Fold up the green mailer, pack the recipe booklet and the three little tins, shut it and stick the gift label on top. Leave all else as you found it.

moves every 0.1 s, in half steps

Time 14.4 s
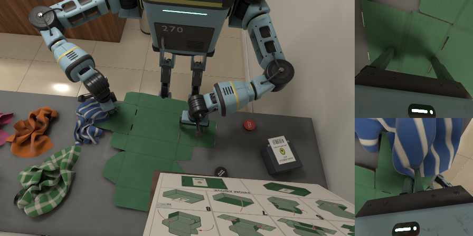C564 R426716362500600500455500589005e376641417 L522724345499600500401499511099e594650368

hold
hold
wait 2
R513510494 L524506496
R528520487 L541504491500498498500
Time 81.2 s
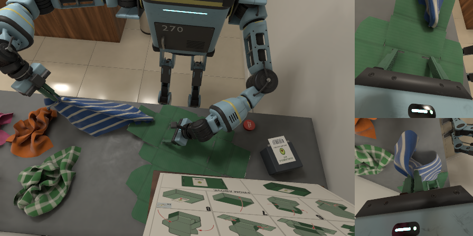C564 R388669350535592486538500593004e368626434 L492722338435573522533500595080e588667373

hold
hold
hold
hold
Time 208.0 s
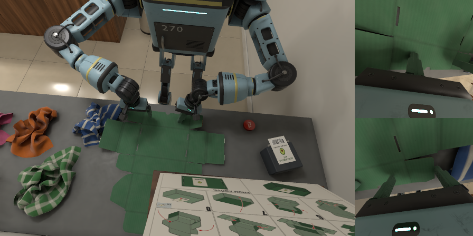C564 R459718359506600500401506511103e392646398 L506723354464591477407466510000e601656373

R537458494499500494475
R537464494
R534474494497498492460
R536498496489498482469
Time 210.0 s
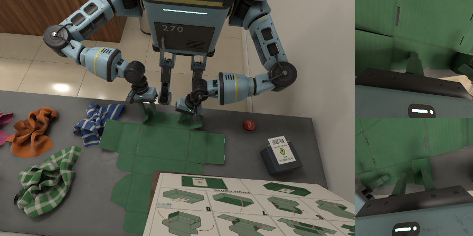C564 R471710358520590461404525510039e388649403 L506723354464591477407465510000e601657373

R465506500483504533486
R470530491485502533500
R467550485489500530500
R478540487495500519500
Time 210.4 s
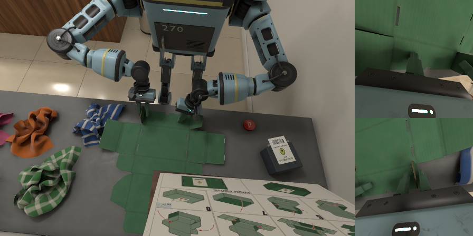C564 R464715357497587451401503510025e392651399 L506723354464591477407465510000e601657373

R491516493
hold
R500502500500500500476
hold
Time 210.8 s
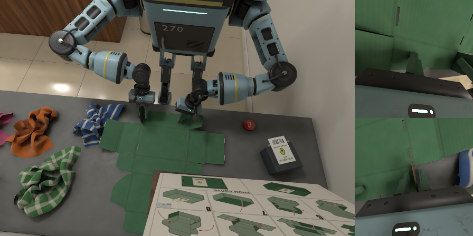C564 R463717356495587451401500510024e393652399 L506723354464591477407466510000e601657373

hold
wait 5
R499504496
hold
hold
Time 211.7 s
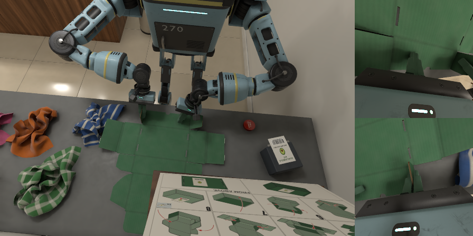C564 R463717357495587450401500510003e393652399 L506723354464591477407466510000e601657373

L500484500
L504452499502500498540e505466491
L519434495505502493540
L539442493512502488540
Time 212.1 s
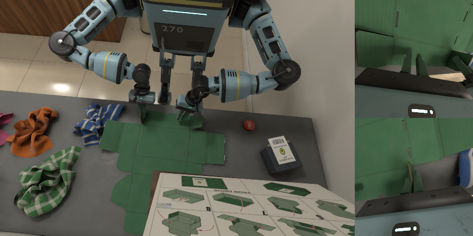C564 R463717356495587450400500510003e393652399 L508715354466592479406468510020e602651371

L551452491516504485540
L557464490517504483540
L562488494517504483529
L562514498516504485500
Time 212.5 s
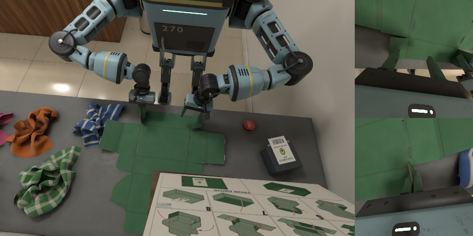C564 R463717356495587450400500510003e393652399 L520707353477597491403478509078e608643372

L546542498516504485500e505504503
L524556500514504486494
L492534503509502490500
L472502505503500495491
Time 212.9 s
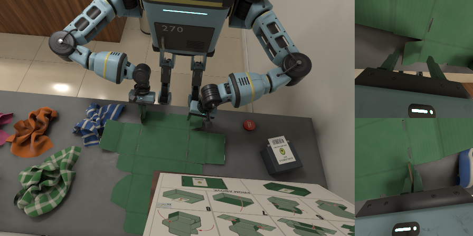C564 R463717356495587450401500510003e393652399 L525716353486599501402486510072e606645372

L466482504500500500500
L466480504499500504492
L466486504493498507500
L464490502486498512488
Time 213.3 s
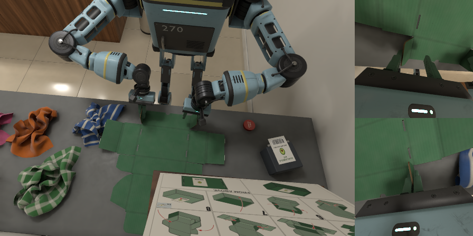C564 R463717356495587450401500510003e393652399 L518712353484599499402484510056e602644370

L464492502481496519500
L464494504482496525494
L460502505486496527500e513518508
L458514505488496526500e505526507
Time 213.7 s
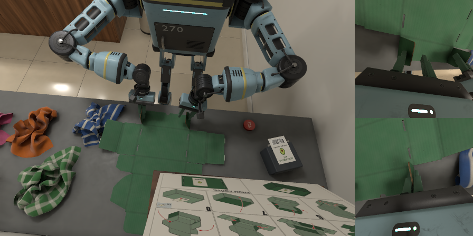C564 R463717356495587450401500510003e393652399 L510711354468594486405469510038e604647371

L462526504492496524500e504536510
L470534503495496521500e504540510
L480534501498498514500
L488530502499500508500
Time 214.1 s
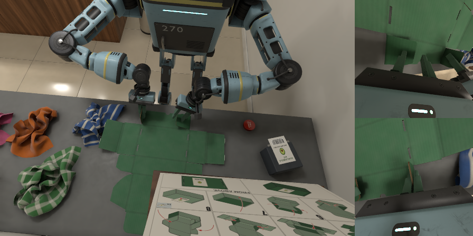C564 R463717356495587450401500510003e393652399 L504717355455587481411456509038e604654373

L494518499
L500504500498498498500
L512478498490496487500
L526456496484494476500
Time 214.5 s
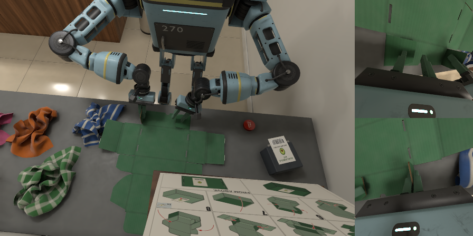C564 R463717356495587451401500510003e393652399 L504717355457588478410458509038e603655373

L543456493479492471500
L554472493477494469500e494462491
L546490494477496469500e484472490
L532504495477496469486e469486487
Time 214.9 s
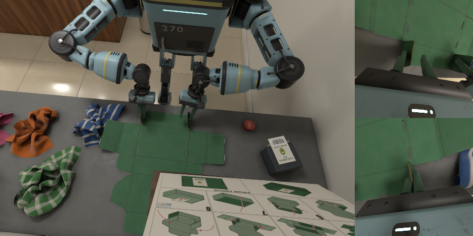C564 R463717356495587451401500510003e393652399 L514710354478590461402480510038e602647371

L528530487479496471500e466504489
L529550479483498472500e470516493
L520538485489500484500e481512497
L507514495e494506499
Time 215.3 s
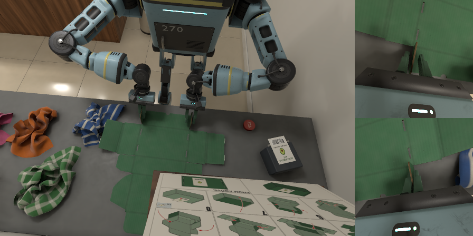C564 R463717356495587451401500510003e393652399 L519718351495586450401500510024e596649369

hold
L500500500502500500476
hold
hold
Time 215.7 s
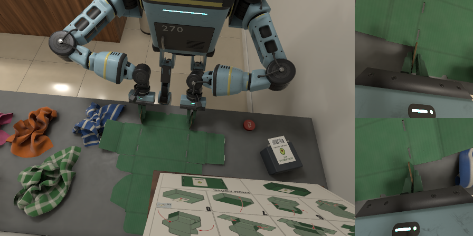C564 R463717356495587451401500510003e393652399 L519718351495587450401500510005e596649369

hold
hold
hold
R510500500516502497500 L508498499516500497500
R522498500534502496500 L520496499532502497500
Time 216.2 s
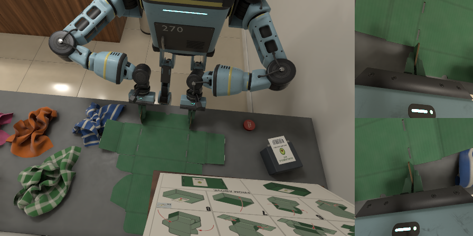C564 R464717356495589454401500510003e393651398 L520718351496589454401501510003e596648369

R531496503540502495500 L528496499540502495500
R536498508541504493500 L533496503540502495500
R541498513541504493500 L536496506542504495500
R541498515541506493500 L538498508542504495500
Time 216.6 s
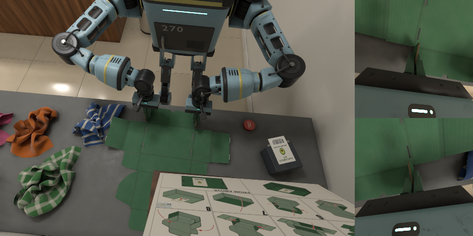C564 R470716357497598481401500512003e400649392 L526716351498598481401500513003e602644370

R543500515541506493500 L538500508542504495500
R545500515541506493500 L540500508542504495500e509494503
R545502517541506493500 L540502510541504493500
R545504515541506491500 L538504508541504493500
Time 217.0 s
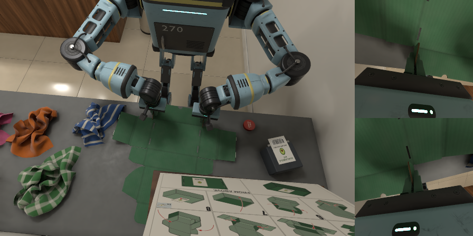C564 R479715360501600510401499515003e409650387 L534715352501600509401500516002e605643371

R540504512541506491500 L536506506543504493500
R536506510543506491500 L531506505543504491500
R534508509541506491500 L527508506543504491500
R527508506537506490523 L523508504539502491523
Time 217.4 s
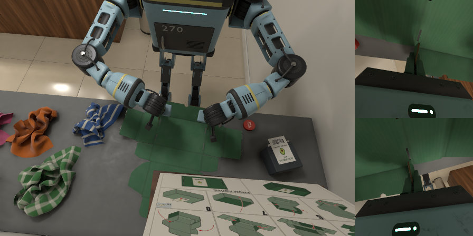C564 R486714362506592539402499517003e419654383 L541715352507592538402500518003e602646370

R519508503523504492500 L515508504525502494500
hold
hold
R497500494 L499500494498500500500
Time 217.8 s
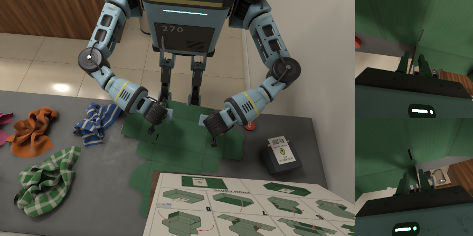C564 R488715363509587548402500519026e422657383 L543715352509587548402500519026e599648370

R491500461490502502500 L491500459488500504500
R484496428479502506540 L491496424479498508540e483486493
R475494433473500507540 L523488419471498509540e519476503
R469494461472500505540 L562484433469498511540e562474518
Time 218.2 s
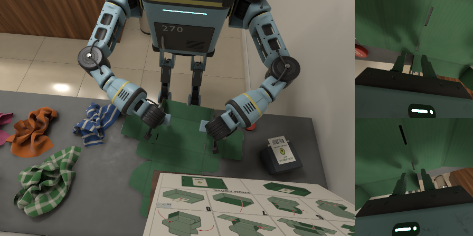C564 R485714352507593536402500519044e423653382 L543714340505593536402498519046e598645369

R468496479474500504536 L584486445468498513540
R468494479473500507500 L589492451468500513539
R470506479473500507500 L590508459467500511500
R476516480474500504500 L584526468469498511500
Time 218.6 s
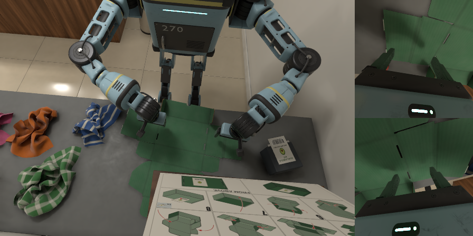C564 R478714347503599517402500520080e416650384 L562713329496599512402493519100e617642377

R484526487474498504500 L556542481479498508500
R492532489475500506500e487500506 L523552492488500504500e516516513
R495532493484500503500 L504546497
R500526498 L500530500
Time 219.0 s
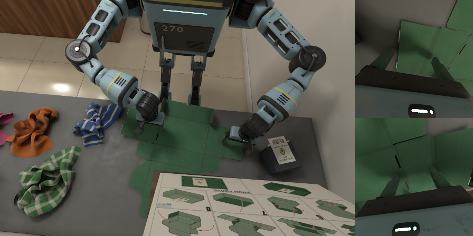C564 R476720344500600501402500519080e412650385 L570722326492600502402491520100e623646382

R500528502 L500514500
R500530502
R500522500
hold
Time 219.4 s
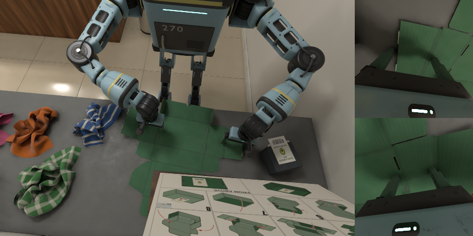C564 R476723344501600500402501519079e413652386 L570723326492600501402492520100e622646382

L500504498
hold
L498504498
R500520500 L488504500
R500522500 L476502504
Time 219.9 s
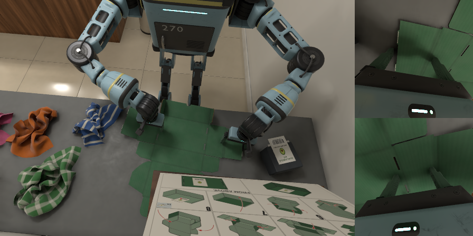C564 R476723344501600500402501519079e413652386 L569724327493600501402493519100e622646381

L470500505
L476500502
L482500499
L484498501
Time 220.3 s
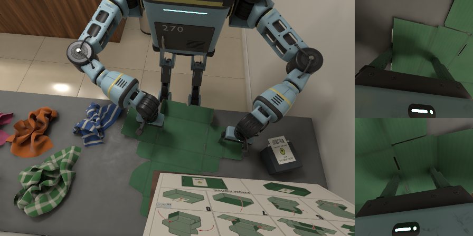C564 R476723344501600500402501519079e413652386 L567724327494600501402493519102e621647380

L484488501
L484478501
L480468501
L474462502
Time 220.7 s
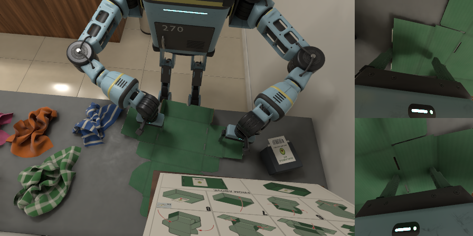C564 R476723344501600500402501519079e413652386 L566719327494600501402493519102e621645380

L466458504
L462458504
L454460506e488480490
R496514501500500500511 L454466504e486482488
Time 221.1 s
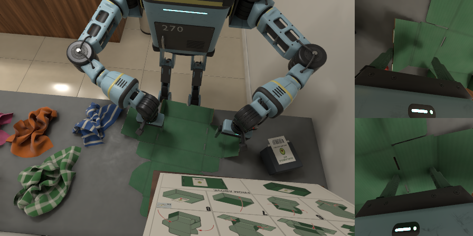C564 R476723344501600500402501519079e413652386 L559710329493600501402493519100e620641379

R480474501499500494500 L485474494501500508500e502488500
R458428501500502486513 L522482486502500510496
R427404502497502480500 L546488482502500510500
R405432512497500482486 L552504483502502510483
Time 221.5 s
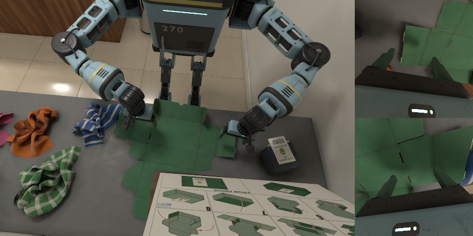C564 R464709345511599498403511520096e401647391 L564707326487599503403486519090e622640380

R403494514497500482500 L548532484502500512500
R417544512497500482472 L542554485502500512481
R451574510500500488500 L527570491503500508500
R482570503 L510568496501500504500
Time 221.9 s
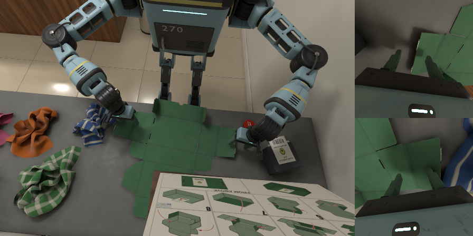C564 R450718347521598496404521519064e387650404 L571718323480598504404479519064e625645383

R508544499 L492542503
R522506496 L481506505e493496493
R530476495 L472472505
R529452493500500500494e511476482 L470450505500500500494
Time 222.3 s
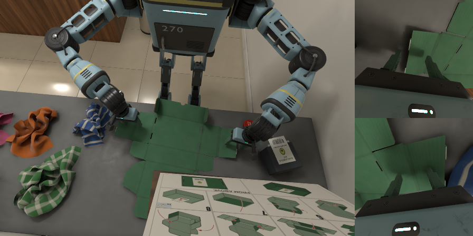C564 R454717346521598496404521519063e389651402 L567717324479598504404479519064e624646382

R539436491 L463436508
R545438490 L457438509
R531462493 L469462507
R512486498
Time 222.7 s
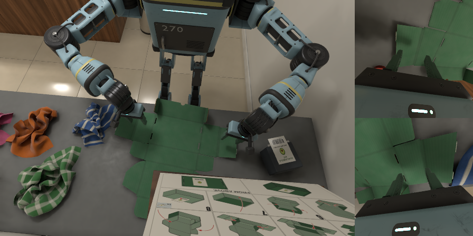C564 R461707345520598496404521519058e393646398 L560707326479598504404479519058e622641381

hold
R500500500
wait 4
R500500502
hold
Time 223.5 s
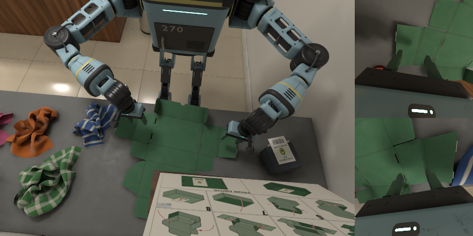C564 R461707345521598496404521519058e393646398 L560707326479598504404479519058e622642381

hold
hold
R531470493500500500492 L466468506500500498492
R564440485500500500484 L433438511500500500484
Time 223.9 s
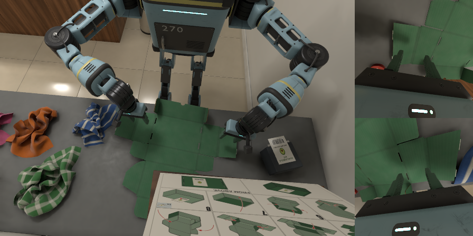C564 R466702344521598496404521519051e394646396 L555702326480598504404480519047e622641380

R582432482499500496500 L417432514501500504500e468470477
R583448484499500492493 L420450517501500508494e468480479
R586462482495500483500 L414464518503500518500e473496484
R590476481493500473500 L408476517507500527500e478512487
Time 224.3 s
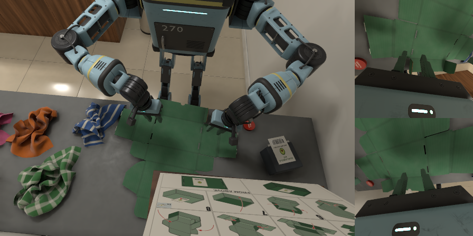C564 R484692340530595494406530519036e404642388 L537692330471595505406470518036e615637376

R594496482494500466500 L406496518508500533500e478526489
R581508485495500470500 L419506515505500530500
R510498496499500496500 L490498502501500504500
R433492513504500522500 L567492487496500478500
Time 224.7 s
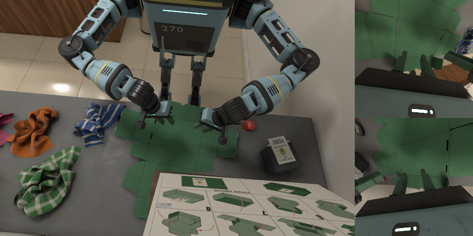C564 R492692339539592493410540518036e409646386 L529692332461592508410460518036e612641374

R392496522505500530500 L606496478493500469500
R389518525507500527500 L610518480493500473500e533482517
R396538521506500521500e451492533 L604538481497500480500e536496520
R411546511502500514500 L589544475498500486500e525508516
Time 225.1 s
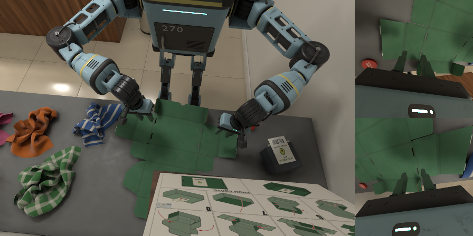C564 R470696343522597496405523519036e398642392 L551697327478597504404477519036e619637378

R432530469 L552532445e489510494
R449514425501500504500 L515512410e446506468
R466508404 L491506398
R480510406500500500540 L484510403500500498540
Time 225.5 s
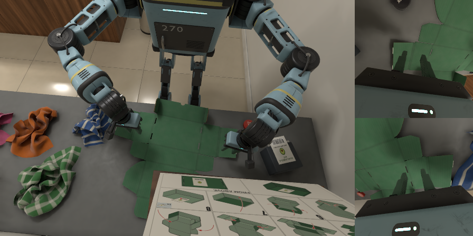C564 R460700328520598497404521519037e400642391 L555700309480598504404479519036e610639373

R510524427500500502540 L463524435499500496540
R547538454501500508540 L435538474497500492540
R561560476502498512540 L433558497496500490540
R550576486500500512527 L450576504496500488536
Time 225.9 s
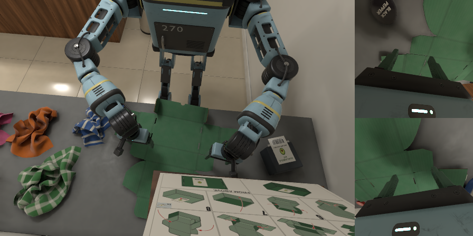C564 R468710319515599498403515519095e415646383 L544710304485599503403485519085e593643368

R527578493500500510500 L474576502496500488500e461528494
R510566500500500510500 L490566504498500490500e471522497
R501548504501500508500 L500548502499500494500
R500532502 L500534502
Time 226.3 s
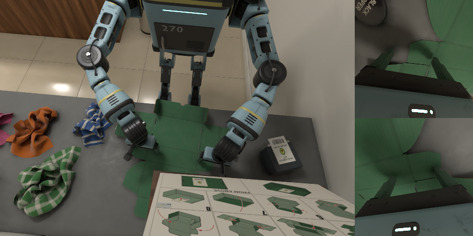C564 R470722318509600499402509520100e423652381 L541723304491600502402491519100e586649367

R500518500 L500516500
hold
hold
R500486500 L500476498
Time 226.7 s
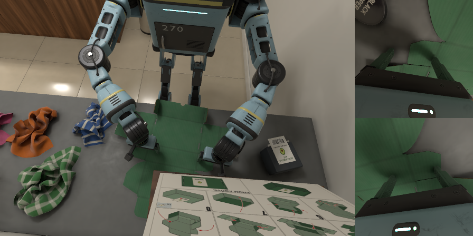C564 R470722318507600499402507520100e424652381 L542723305492600501402492519100e586650367

R494458503499500496493 L502450502500500500493
R464444518497500492500 L516440512500498502500
R434452541499498492491 L531452529501498506493
R415462553501498492500 L540462536501498508500
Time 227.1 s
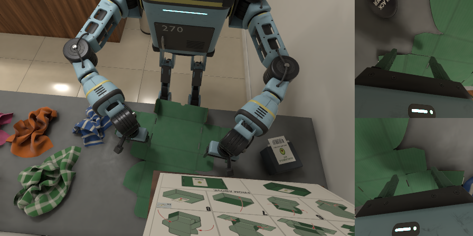C564 R461712324511599498402511519086e412648385 L546712308489599501402489519086e595645368

R419464550499498492492 L542466536501498508492
R434480552499498492500 L548482535503498508500e569484525
R450496553501498492492 L555496536503500508492
R458504554501500492500 L559502535503500508500
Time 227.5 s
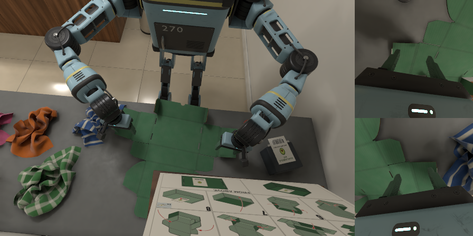C564 R447709335517599497403517517070e394646396 L557709316484599503403484518070e611642374

R464506551499500494494 L557508535501500508494
R474522553499500494500 L543522539501500506500
R488540551501500496500 L527540542503500504500
R499554533502500498500e490516516 L509554529
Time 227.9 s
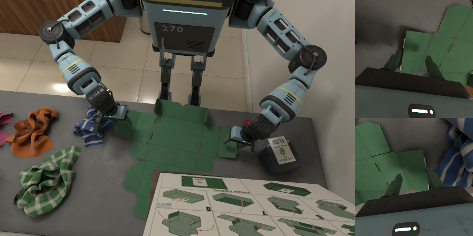C564 R443715346520598497404520517064e385648406 L565715324480598504404480517064e622644381

R508556511e506516499 L496556513
R516538497 L487538504
R521510494 L480512503
R522478496 L477478506
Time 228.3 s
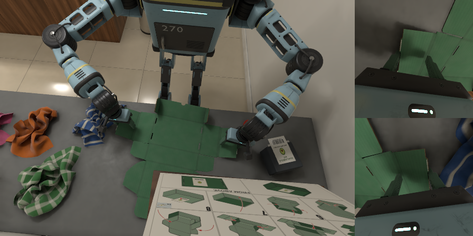C564 R446720346520598497404520518065e386651405 L563721325480598504403480517065e621647381

R526456498500500498493 L469456507500502502493
R537444494 L461444507
R547444490500500500496 L451444508500500500491e488472486
R547446490 L451444508e486470486
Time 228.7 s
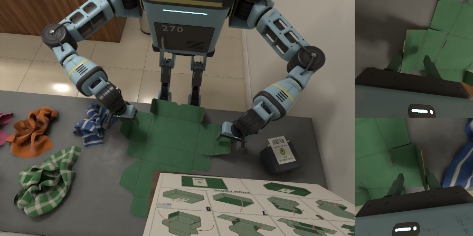C564 R454709345520598497404520518055e389647402 L554709327480598503404480517055e620643379

R543448493500500500496 L455448510500500500495e484476487
R543448491 L459450507e484478488
R545452492500500498491 L457454507500500502492
R559452488499500496500 L441450510501500504500
